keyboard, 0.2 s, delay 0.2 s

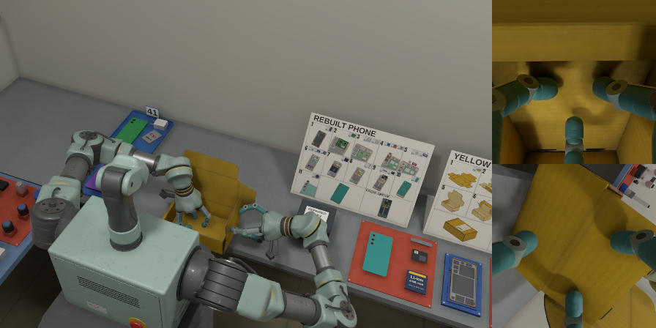R 55 1262 989, -86 41 32, -38 -91 14, 72, tips 0 -44 147, 38 22 146, -38 22 146. L -94 1333 1049, 21 98 -6, -16 10 98, 38, tips 0 27 144, 21 -12 144, -26 -15 146. Base. Camera 2151, 4 71 71, 100 -6 0

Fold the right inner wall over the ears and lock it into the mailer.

R> a12 w5 k1 l4 L> z6
